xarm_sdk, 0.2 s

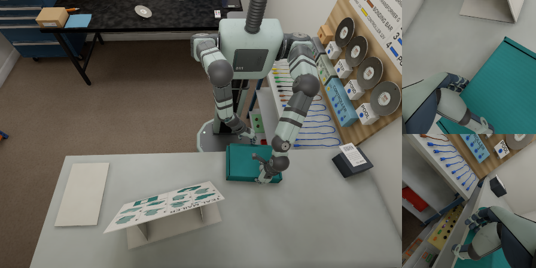R 353 21 906, 4 0 -100, 10 99 0, 44, tips 13 11 104, 18 68 106, 3 68 105, -12 70 103. L 544 51 949, -64 0 -76, -76 12 64, 81, tips 13 11 103, 18 -89 104, 3 -90 105, -11 -90 102. Base. Camera 886 -222 1874, -50 0 -86, 0 100 0
right.set_servo_cartesian([353.1, 20.8, 905.8, 179.8, 2.2, 174.1])
right.set_gripper_position(467)
right.move_thumb(12.8, 10.9, 104.3)
right.move_index(17.8, 67.7, 105.7)
right.move_middle(3.5, 67.9, 105.0)
right.move_ring(-11.7, 69.9, 103.2)
left.set_servo_cartesian([543.9, 51.2, 949.3, 140.1, -4.6, -95.4])
left.set_gripper_position(850)
left.move_thumb(12.9, 10.6, 103.2)
left.move_index(17.7, -89.3, 103.9)
left.move_middle(3.3, -90.1, 105.3)
left.move_ring(-10.8, -89.8, 102.3)
base.move(0.0, 0.0, 0.0)

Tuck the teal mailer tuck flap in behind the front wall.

right.set_servo_cartesian([355.9, 19.9, 903.9, 180.4, 2.0, 173.8])
right.set_gripper_position(463)
right.move_thumb(13.5, 11.6, 104.1)
right.move_index(17.8, 67.5, 105.7)
right.move_middle(3.3, 67.3, 105.1)
right.move_ring(-14.1, 73.8, 104.2)
left.set_servo_cartesian([544.3, 51.4, 948.8, 140.1, -4.6, -95.4])
left.move_thumb(12.9, 9.7, 103.2)
left.move_index(17.6, -88.5, 104.1)
left.move_middle(3.3, -89.0, 105.1)
base.move(-0.1, 0.2, 0.0)
